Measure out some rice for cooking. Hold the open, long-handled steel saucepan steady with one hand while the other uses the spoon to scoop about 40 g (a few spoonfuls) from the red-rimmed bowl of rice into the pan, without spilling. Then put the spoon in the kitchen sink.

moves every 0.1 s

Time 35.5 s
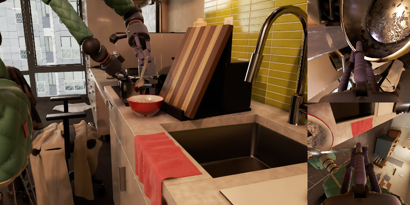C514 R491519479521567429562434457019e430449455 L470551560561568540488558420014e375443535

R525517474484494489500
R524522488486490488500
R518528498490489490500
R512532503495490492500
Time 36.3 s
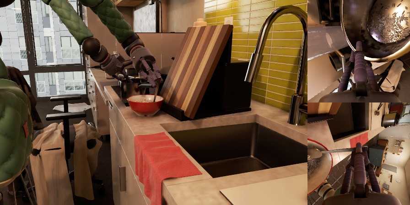C514 R501538473541555427555422472019e434458456 L470551560561568540488558419014e375443535

R500524498524499506500
R498522500525500508500
R497519501524501509500
R495517503523502510500
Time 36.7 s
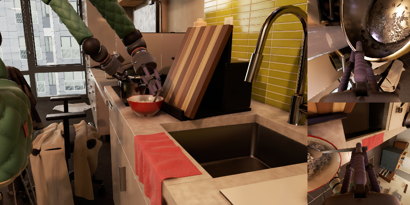C514 R501546473536575445561436453019e435452448 L470551560561568540488558420014e375443535

R493514503522504513500
R492512502521505515500
R492508500520505516500
R492507497519504517500
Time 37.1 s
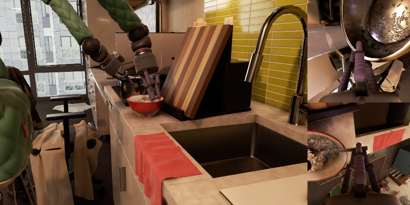C514 R499551474521590463566459438020e437449441 L470551560561568540488558419014e375443535

R493506494520503516500
R494505492521502514500
R494505489522501512500
R494502487522501509500
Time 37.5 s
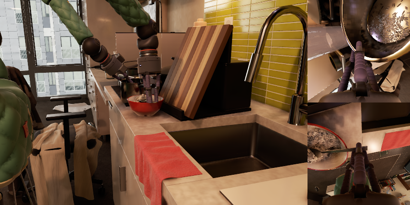C514 R497553472505599484569485429020e439447431 L470551560561568540488558419014e375443535

R493495488520500507500
R491487490517500505500
R491482494512500503500
R492482497
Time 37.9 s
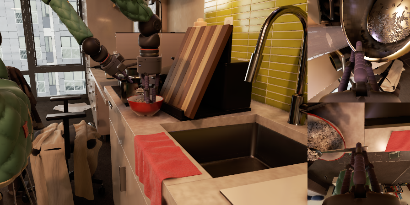C514 R495552470499600503570503428020e438442421 L470551560561568540488558420014e375443535

R495487499503500501500
hold
hold
hold
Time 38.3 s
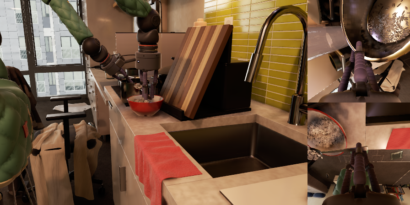C514 R493548469498600507570506428020e436440419 L470551560561568540488558420014e375443535

hold
hold
hold
hold
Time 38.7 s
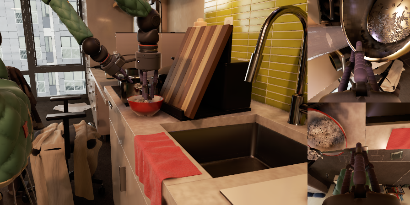C514 R493548469498600507570506428020e436440419 L470551560561568540488558420014e375443535

R497495505
R495492512
R491486526
R487483539499500500500
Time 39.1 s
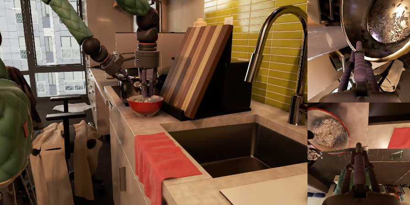C514 R492546473498600507570506428020e436440421 L470551560561568540488558420014e375443535

R485481551498500499500
R485481558496500499500
R488480559492499497500
R491479557488499496500
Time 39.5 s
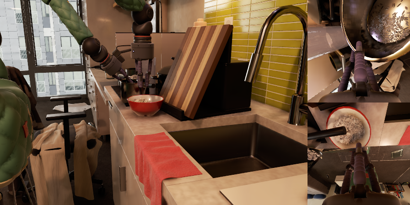C514 R488540490499600502570502428019e434440433 L470551560561568540488558419014e375443535

R494478550483498494500
R496477544481497492500
R497478535479496490500
R498479527480495488500
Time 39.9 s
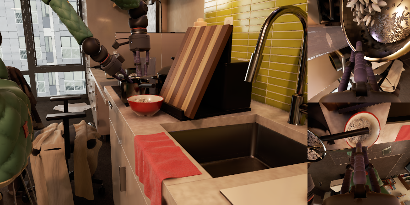C514 R487534506506598481571483432020e431447452 L470551560561568540488558419014e375443535

R498481520480494487500
R498481517480494486500
R498481516480493486500
R498481516480493486500
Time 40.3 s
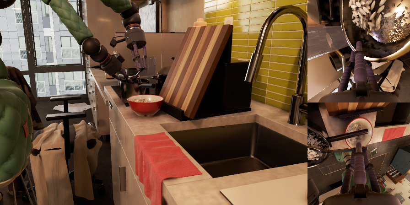C514 R487528513522589461571458444020e426453465 L470551560561568540488558419014e375443535

R498481516481493486500
R498481515481493486500
R498481515481494485500
R498481516480494486500
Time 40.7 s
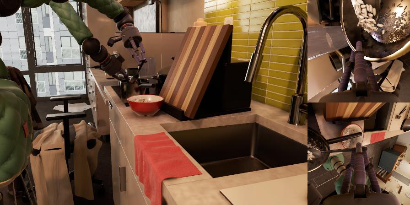C514 R486522518538574445567437461020e421461476 L470551560561568540488558419014e375443535

R498482516480494486500
R497482516481493487500
R498485512484494488500
R498487509488496491500
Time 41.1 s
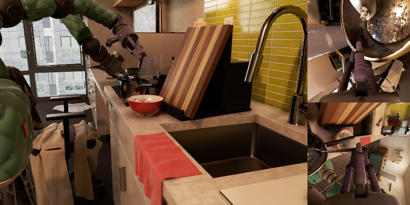C514 R486517524552555434559421481019e416472486 L470551560561568540488558419014e375443535

R498492504493498494500
R498495500497499498500
R499498495501502501500
R501499490505504505500
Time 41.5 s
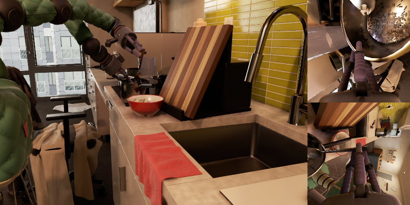C514 R486515525555548432555418486019e414476488 L470551560561568540488558419014e375443535

R502500484509508509500
R502500478512510512500
R501500471513513514500
R500499464513514514500
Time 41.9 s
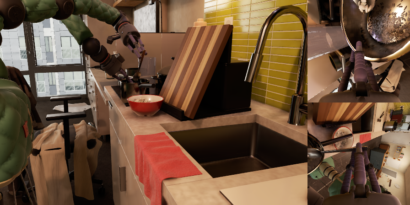C514 R487516520542561433562427472019e419471484 L470551560561568540488558419014e375443535

R500499456511514513500
R500499448508513511500
R501502440506510508500
R503504435503508505500
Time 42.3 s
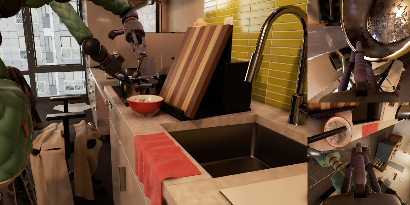C514 R487516504524572435565438456019e425458471 L470551560561568540488558419014e375443535

R506505433499506502500
R509505435495505499500
R512504441489503497500
R514504448483502495500
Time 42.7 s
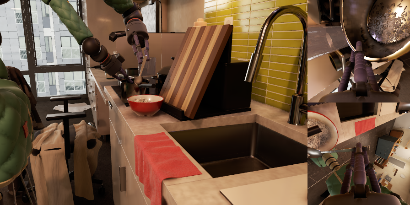C514 R490518484520570431563437454019e429449457 L470551560561568540488558420014e375443535

R516506459479501494500
R517511471477501493500
R514519485479501493500
R510526495482500494500
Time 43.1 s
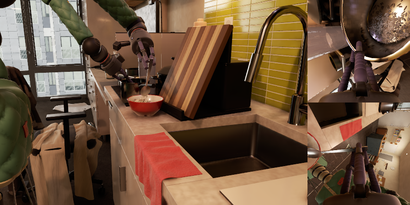C514 R495522473522551417558424470019e433456458 L470551560561568540488558419014e375443535

R505531501
R502533501498499499500
R501532499507500502500
R501530496515500504500
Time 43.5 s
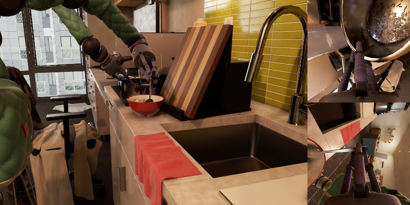C514 R497533473524544413556421475019e436466462 L470551560561568540488558419014e375443535

R501527494520500506500
R500524494523500507500
R499522496524500507500
R499521499525500507500
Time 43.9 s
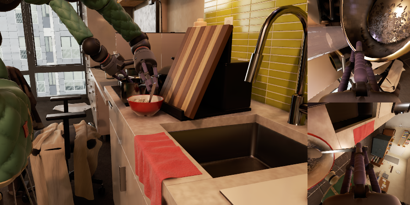C514 R497541472521562424560431461019e437461456 L470551560561568540488558419014e375443535

R498520503525500507500
R498518505525500507500
R498516505524500507500
R498513504524500507500
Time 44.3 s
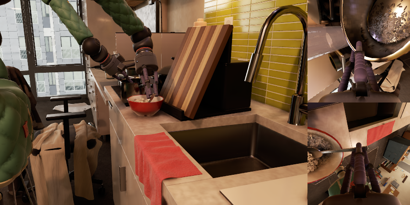C514 R497548473515583446566451442019e438455447 L470551560561568540488558419014e375443535

R498510502525500507500
R499507500525500507500
R500506496525500507500
R500506493525500507500
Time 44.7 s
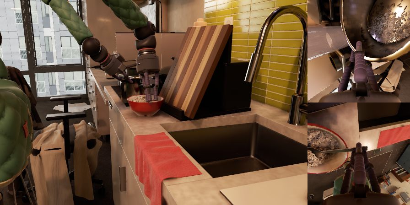C514 R496552474508595471569474432020e439449437 L470551560561568540488558419014e375443535

R498505490524500507500
R496502488523500507500
R494494488520500506500
R492486490516501505500
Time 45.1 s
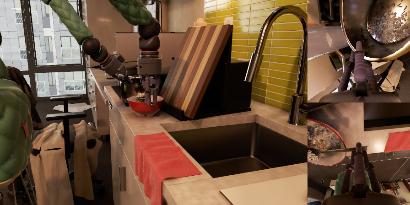C514 R495553471500600496570497428020e439445425 L470551560561568540488558419014e375443535

R492482494511501503500
R493482497507500502500
R495487499
hold
